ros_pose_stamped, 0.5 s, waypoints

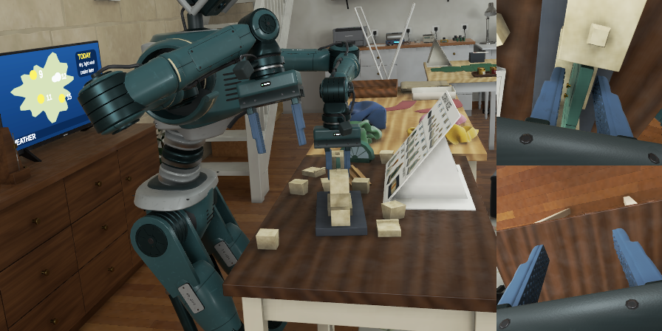R 303 -364 289, 18 -19 -96, -98 -1 -19, 66. L 359 16 118, 0 0 -100, -99 -13 0, 30. Base. Camera 522 -1350 522, -27 93 -26, 96 26 -7
right_pose: {position: {x: 0.3035, y: -0.3641, z: 0.2891}, orientation: {x: 0.698, y: -0.703, z: 0.133, w: 0.001}}
right_gripper: {position: 0.0656}
left_pose: {position: {x: 0.3592, y: 0.0155, z: 0.1181}, orientation: {x: -0.750, y: 0.661, z: 0.000, w: 0.002}}
left_gripper: {position: 0.0296}
base: {forward: 0.0000, left: 0.0000, turn_left: 0.000}

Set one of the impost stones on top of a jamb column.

right_pose: {position: {x: 0.3033, y: -0.3642, z: 0.2890}, orientation: {x: 0.698, y: -0.703, z: 0.133, w: 0.001}}
left_pose: {position: {x: 0.3592, y: 0.0155, z: 0.1302}, orientation: {x: -0.750, y: 0.661, z: 0.000, w: 0.002}}
left_gripper: {position: 0.0400}
base: {forward: 0.0000, left: 0.0003, turn_left: 0.000}
